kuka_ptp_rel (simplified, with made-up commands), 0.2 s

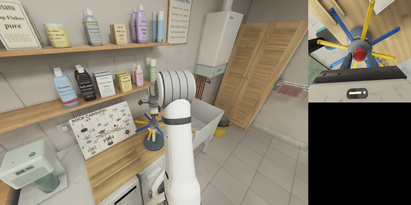R joints 14 22 100 0 57 -86, 565 -123 1140, 0 0 -100, 95 -31 0, 46. Torso joints 604. Base. Camera 6 114 1658, 78 -34 -52, -40 -92 0

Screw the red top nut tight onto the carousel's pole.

PTP_REL {A1 0.06, A2 0.03, A3 -0.02, A4 0.04, A5 0.01, A6 -0.36}
GRIP(28.6)
